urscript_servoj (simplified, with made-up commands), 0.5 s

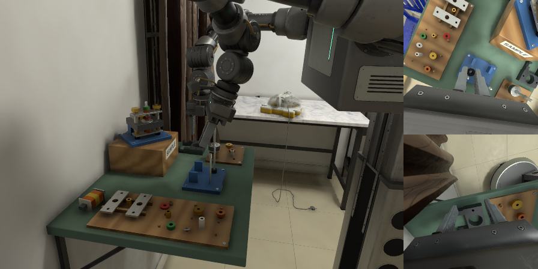R joints 94 33 -123 110 -60 -7 79, 465 -255 51, 0 0 -100, -99 10 0, 62. L joints 106 -2 -119 128 -72 -19 45, 427 76 145, 35 5 -93, 14 -99 0, 16. Torso joints 806. Base. Camera 365 804 435, 9 -93 -35, -99 -10 2
right: servoj([1.6350, 0.5789, -2.1416, 1.9113, -1.0450, -0.1181, 1.3863])
right: rq_move(112)
left: servoj([1.8554, -0.0318, -2.0722, 2.2260, -1.2514, -0.3264, 0.7851])
left: rq_move(217)
set_torso([0.806])
set_base([0.000, 0.000, 0.0000])

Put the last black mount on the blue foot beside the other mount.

right: servoj([1.6367, 0.5798, -2.1413, 1.9130, -1.0458, -0.1173, 1.3870])
left: servoj([1.8507, -0.1049, -2.1193, 2.2666, -1.2303, -0.3644, 0.8908])
left: rq_move(232)
set_base([0.000, 0.000, -0.0004])
